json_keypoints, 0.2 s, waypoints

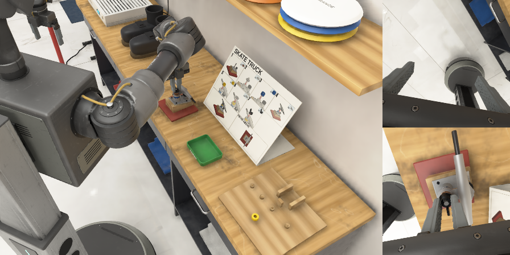R 630 -143 118, 0 0 -100, 82 -58 0, 18. L 510 376 305, 0 0 -100, 0 -100 0, 110. Base. Camera -386 -660 1024, 64 28 -71, 40 -92 -1
{"right": {"points": [631.1, -143.5, 238.3, 615.1, -132.6, 118.4, 645.8, -154.3, 118.2]}, "left": {"points": [509.7, 376.1, 424.7, 509.7, 311.1, 304.7, 509.7, 441.1, 304.7]}, "base": [0.0, 0.0, 0.000]}

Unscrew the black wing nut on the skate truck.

{"right": {"points": [630.4, -143.6, 238.1, 615.9, -139.1, 118.2, 643.7, -148.3, 118.0]}, "left": {"points": [509.5, 376.0, 424.8, 509.4, 311.0, 304.9, 509.5, 441.0, 304.8]}}
